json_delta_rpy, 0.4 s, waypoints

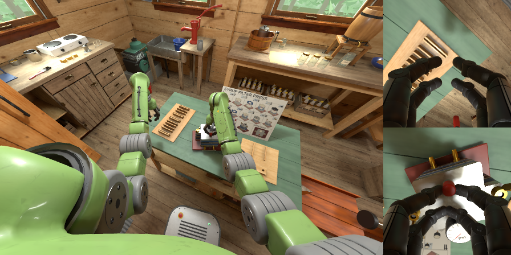R 592 9 159, 0 0 -100, 3 100 0, 11, tips 19 -11 145, 18 16 145, -18 3 145, -18 -6 145. L 563 382 220, 0 0 -100, -46 89 0, 14, tips 18 15 146, 18 -15 146, -18 -15 147, -18 15 147. Base. Camera 106 20 834, 58 14 -80, 24 -97 0

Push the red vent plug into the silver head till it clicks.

{"right": {"position": {"x": -0.2, "y": 2.7, "z": -2.4}, "rotation": {"roll": -0.1, "pitch": -0.4, "yaw": 0.0}, "grip": 0.00, "thumb": {"thumb_x": 0.0, "thumb_y": 18.4, "thumb_z": -9.5}, "index": {"index_x": 0.0, "index_y": -30.6, "index_z": -15.5}, "middle": {"middle_x": 0.0, "middle_y": -31.6, "middle_z": -22.0}, "ring": {"ring_x": 0.0, "ring_y": 30.0, "ring_z": -19.0}}, "left": {"position": {"x": 0.6, "y": -0.2, "z": -0.4}, "rotation": {"roll": 0.0, "pitch": 0.1, "yaw": -0.2}, "thumb": {"thumb_x": 0.0, "thumb_y": -0.6, "thumb_z": 0.0}, "index": {"index_x": 0.0, "index_y": -0.7, "index_z": 0.5}, "middle": {"middle_x": 0.0, "middle_y": 0.2, "middle_z": -0.1}, "ring": {"ring_x": 0.0, "ring_y": -0.1, "ring_z": -0.7}}, "base": {"forward": -0.1, "left": 0.6, "turn_left": 0.0}}
